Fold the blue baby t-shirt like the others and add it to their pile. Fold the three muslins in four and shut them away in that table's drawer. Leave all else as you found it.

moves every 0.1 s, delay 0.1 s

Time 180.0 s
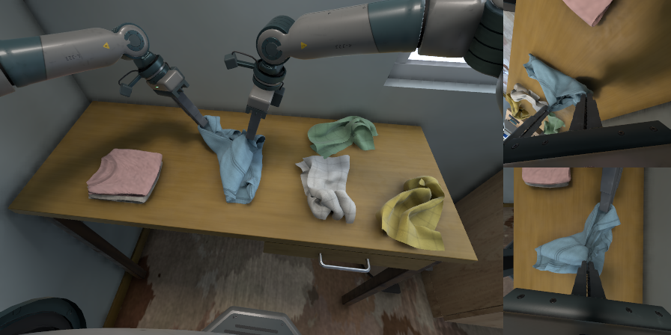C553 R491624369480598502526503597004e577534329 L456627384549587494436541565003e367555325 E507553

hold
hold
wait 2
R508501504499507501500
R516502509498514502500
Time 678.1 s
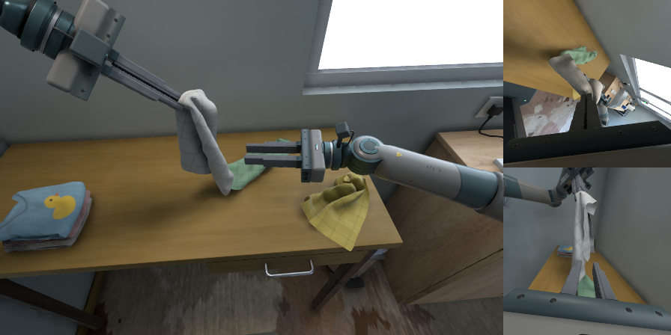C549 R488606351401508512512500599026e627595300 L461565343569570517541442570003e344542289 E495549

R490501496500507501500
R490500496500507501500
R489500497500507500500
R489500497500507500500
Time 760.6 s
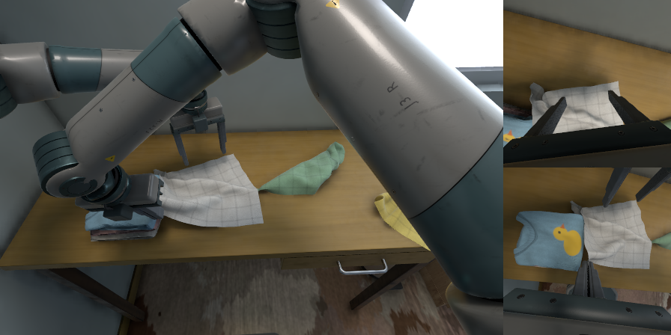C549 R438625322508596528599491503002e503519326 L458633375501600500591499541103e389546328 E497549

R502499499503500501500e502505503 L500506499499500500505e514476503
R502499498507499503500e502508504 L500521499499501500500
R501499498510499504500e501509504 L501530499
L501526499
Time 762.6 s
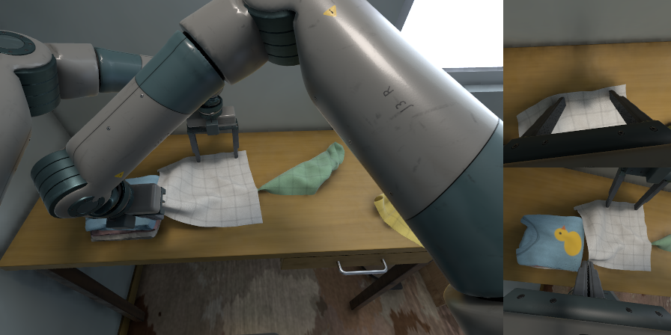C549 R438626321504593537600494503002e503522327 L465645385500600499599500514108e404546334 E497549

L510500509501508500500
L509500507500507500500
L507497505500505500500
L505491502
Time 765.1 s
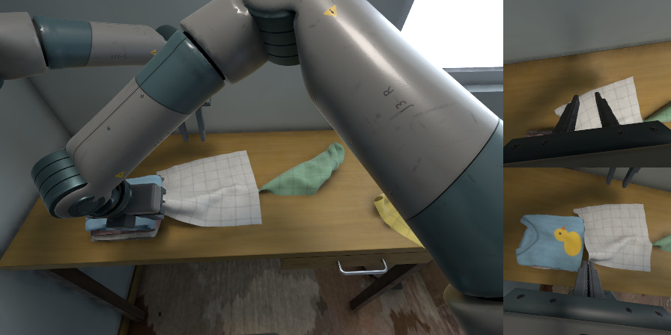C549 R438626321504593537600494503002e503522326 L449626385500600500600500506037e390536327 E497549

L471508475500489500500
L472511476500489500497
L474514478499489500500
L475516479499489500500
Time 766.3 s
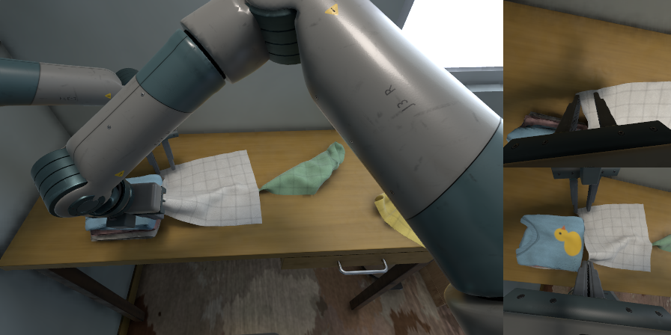C549 R439625321504593537600494503002e504521327 L427642369500600499593500536034e369541316 E497549

L500506499
L501503499500500500492
hold
L503500500500500500493
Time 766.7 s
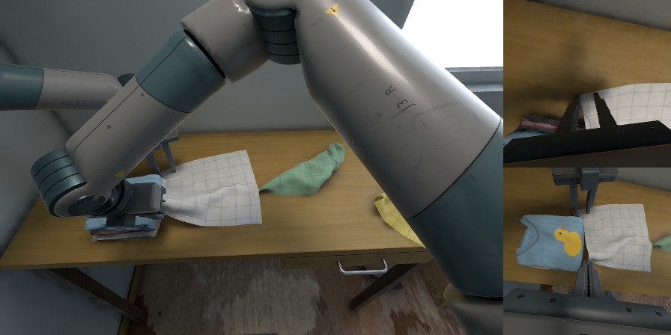C549 R438625322504593537600494503002e503521327 L427645369500600499593500537029e369543317 E497549

hold
L504500501500500500497
L504500500
L505500500500500500495
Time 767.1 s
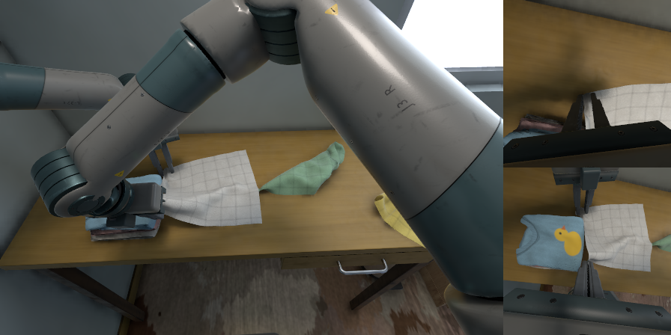C549 R438625322504593537600494503002e503522327 L428645369500600499593500537019e370543317 E497549

L505500500
L504500500500500500497
L504500500
L504500500501500500494
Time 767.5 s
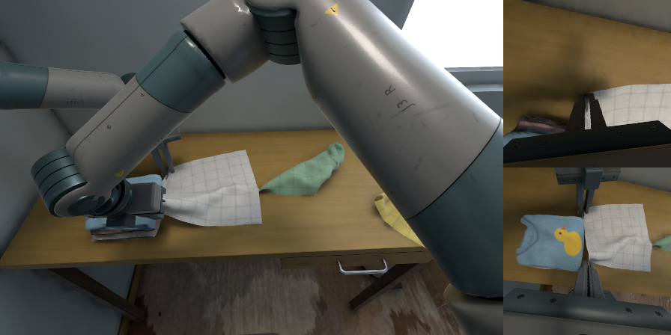C549 R438625322504593537600494503002e503522327 L429645370500600499593500537012e371543318 E497549

L505500500501501500494
L506500500
L505500500500500500500
L504500500
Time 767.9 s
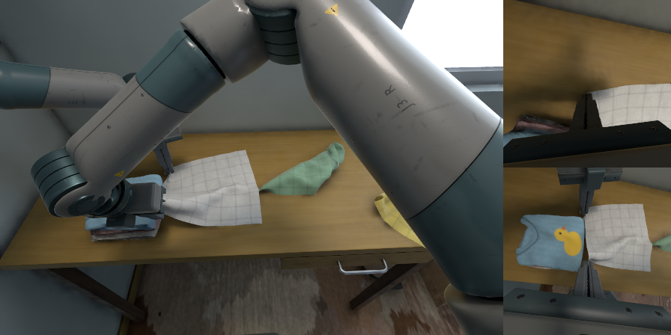C549 R438625322504593537600494503002e504522327 L430645370500600500593500537003e371543318 E497549

hold
hold
hold
R501500499499500500500 L501497502500502500500
R502501500497500500500 L502493506500504500500
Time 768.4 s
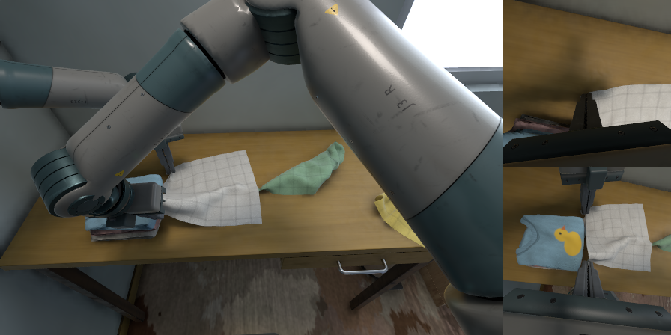C549 R438625322504593537600494503002e503522327 L430645370500600499593500537003e372543319 E497549

R502501501495500500500 L502491511500507500500
R502502501493500500500 L503490514500508500500
R502502501492500500500 L503492515500510500500
R502502500491500500500 L504494515501510500500
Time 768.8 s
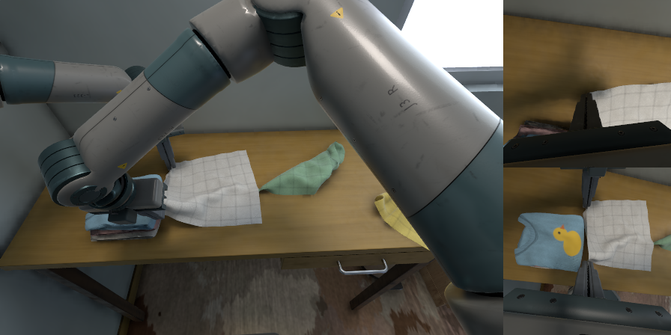C549 R439626322505595531600494504002e506523328 L431642374500600499596500530003e373543319 E497549

R502502500491500500500 L504496515501510500500
R502502500491501500500 L505497515500510500500
R503502500492501500500 L505497515500510500500
R503503500492500500500 L506498514500510500500
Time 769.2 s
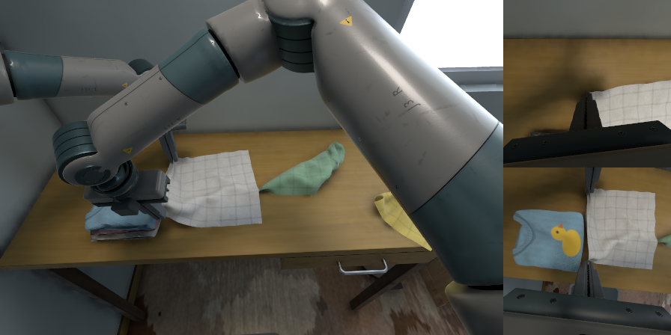C549 R439627322505598521600494504002e510526331 L432641380501600499598500518003e377543321 E497549

R503503500492500500500 L506498514501510500500
R503502500492500500500 L506498513501510500500
R503502499493500500500 L506498511501509500500
R503501498494500500500 L505498509501507501500
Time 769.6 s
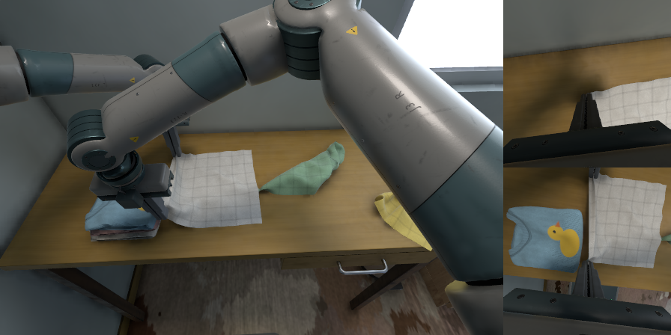C549 R440628323505599511600494504002e513530333 L434641385501600499600499506003e380545324 E497549

hold
hold
hold
hold
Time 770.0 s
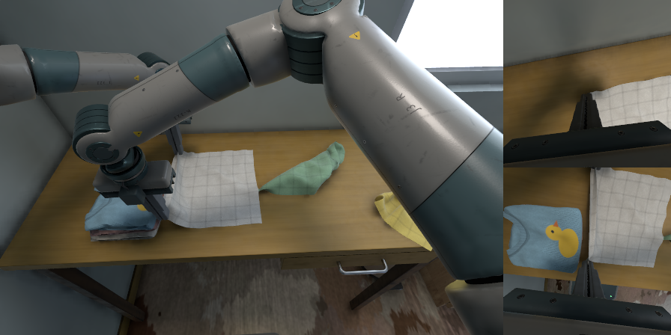C549 R440629323505600507600494505002e515532334 L434640386500600499600500501003e382545325 E497549

hold
R504494498499500501500 L503496500
R508490498499500503500 L505492500
R513484499499500506500 L508487500500499501500
R517481499498500507500 L511483499500498502500e512488505
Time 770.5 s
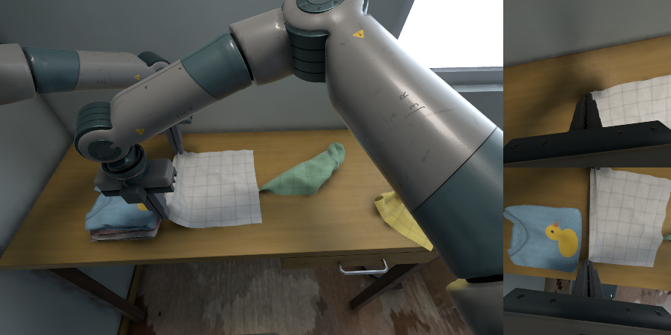C549 R441628323504600506600496505002e517532335 L435640386500600499600500501003e383545325 E497549

R521479499497500509500 L514480499501498503500e514487506
R524480499497500511500 L515478499501498503500e515486506
R526485500497500512500 L518479499501498504500
R527490500497500512500 L520480500500498504500
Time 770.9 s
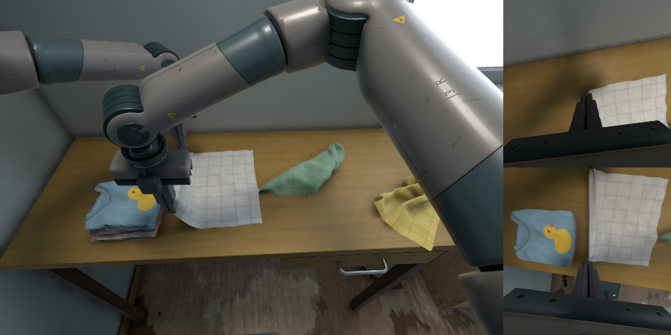C549 R447622323494600504600506505002e530529338 L439634386497600499600503503003e386540326 E497549

R528494500496500512500 L523481500500499506500
R529497500496500512500e560511505 L525482500500500507500
R529498500496499512500 L527484501500500508500
R529499500497499513500 L528486501500500508500
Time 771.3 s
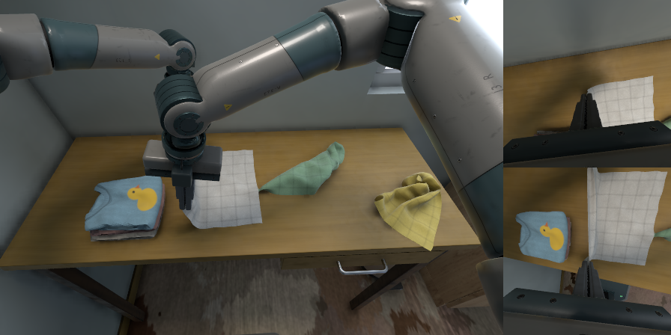C549 R456619324480598500598520504002e550531341 L446628386491600499600509504003e394536329 E497549

R529499501497500513500 L529489500500500508500
R528500501497500513500 L529492501500500509500
R527504501496500512500 L529496500500500509500
R527507501496499512500 L529500501500500510500
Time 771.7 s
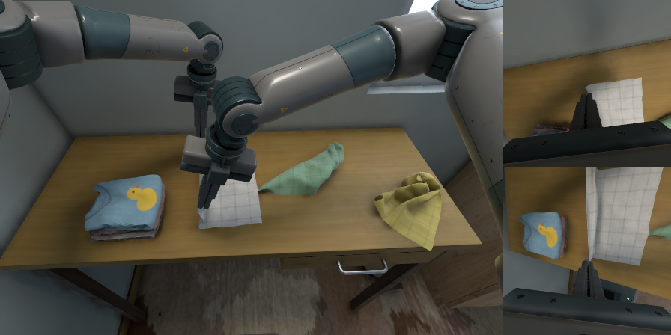C549 R465619324465594497594535504002e570536340 L455624387482598498598518504003e407533332 E497549

R526511501497499512500 L529505500500500510500
R526514501497500513500e554530483 L529508500500500510500
R525516501497500513500e552531482 L527510500500500510500
R524517501497500513500 L526511500500500509500
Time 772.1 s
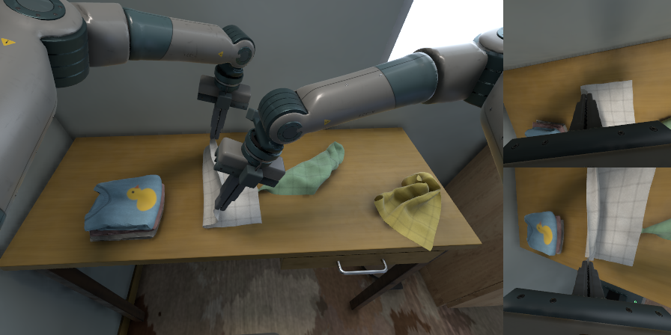C549 R474623325452587493587548503002e589546336 L465625387470596498595530504003e423535335 E497549

R522519500497500512500 L524514500500500509500
R520518501498500513500 L523514500500500508500
R519520501498500512500 L521517500500501508500
R518521501498500512500 L519517500500501507500
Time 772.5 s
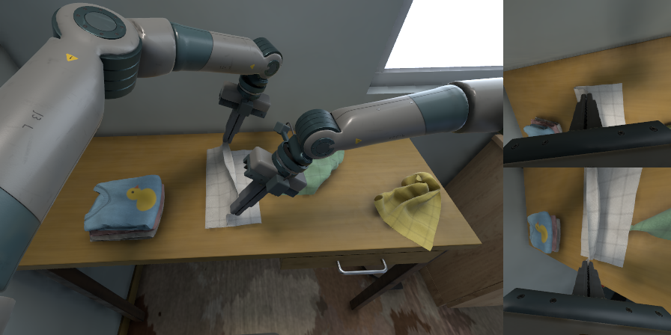C549 R482629325439579489579561501002e605557328 L473630388460592497592540504003e439541336 E497549

R515520500498500511500 L516518500500500506500
R512518500498500510500 L513516500500500506500
R509515500499500508500 L510514499500500505500
R507512500499500506500 L507511499
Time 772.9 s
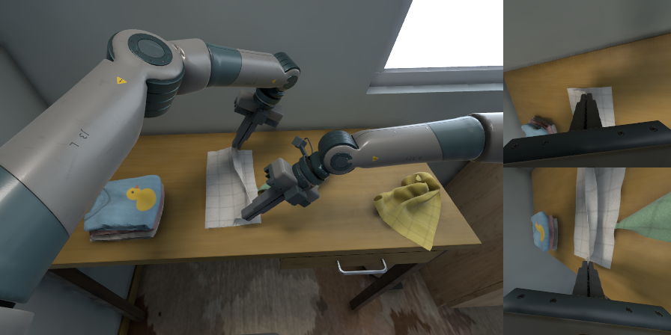C549 R488636326429570487570571499002e616567319 L480636388453588497588547503003e452548335 E497549

R504507500 L504507499501500502500
hold
hold
hold
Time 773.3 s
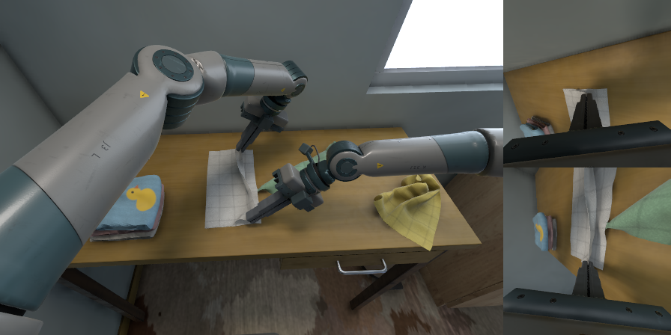C549 R490639327426566487566575499002e619571316 L482639389450587497587550504003e457552334 E497549

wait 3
R497499498 L497499498
hold
hold
R498499498 L498499499
